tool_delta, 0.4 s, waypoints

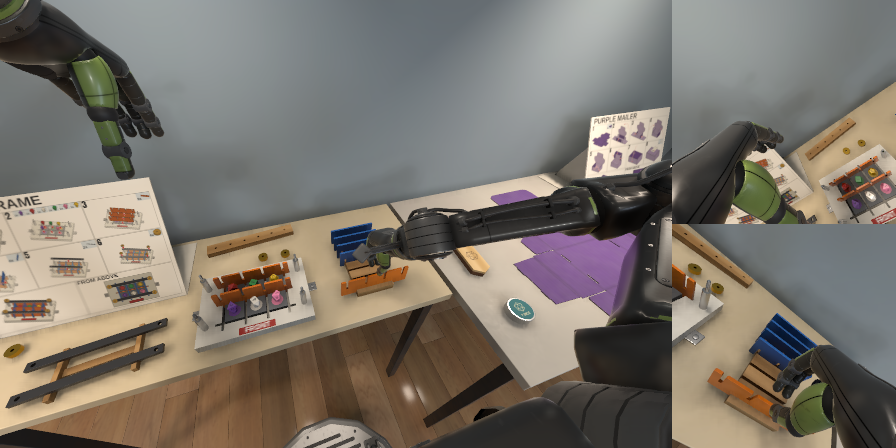R 99 457 348, 0 100 -1, -29 1 96, 13, tips 15 33 125, 23 61 126, 7 60 125, -10 40 66, -21 39 59. L -245 126 282, 0 100 0, 29 0 -96, 96, tips 15 12 123, 21 -106 124, 4 -106 125, -13 -107 122, -28 -104 102. Base. Camera 551, 0 68 74, 100 0 0

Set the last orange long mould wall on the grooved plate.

R500499528500500500501t500500500i501500500m500500500r500500500l500500499 L500500500 B500500500
